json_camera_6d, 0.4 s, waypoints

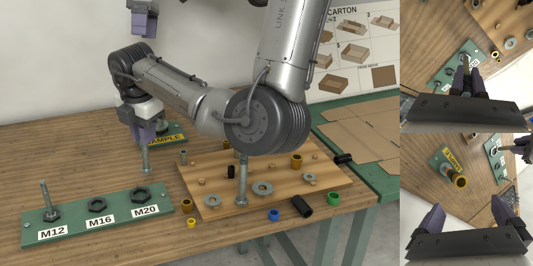R -145 -264 1089, -8 98 16, -11 15 -98, 94. L -122 5 916, 5 80 59, 79 33 -52, 15. Base. Camera 672, -1 -84 -55
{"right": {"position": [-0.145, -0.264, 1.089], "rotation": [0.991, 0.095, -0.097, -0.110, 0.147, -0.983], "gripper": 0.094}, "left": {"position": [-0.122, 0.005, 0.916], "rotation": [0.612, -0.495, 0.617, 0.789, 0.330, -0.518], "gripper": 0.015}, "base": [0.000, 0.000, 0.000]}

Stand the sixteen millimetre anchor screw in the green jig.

{"right": {"position": [-0.146, -0.264, 1.089], "rotation": [0.991, 0.095, -0.097, -0.110, 0.146, -0.983], "gripper": 0.094}, "left": {"position": [-0.211, 0.037, 0.885], "rotation": [0.506, -0.526, 0.684, 0.862, 0.272, -0.428], "gripper": 0.008}, "base": [0.000, 0.000, 0.000]}
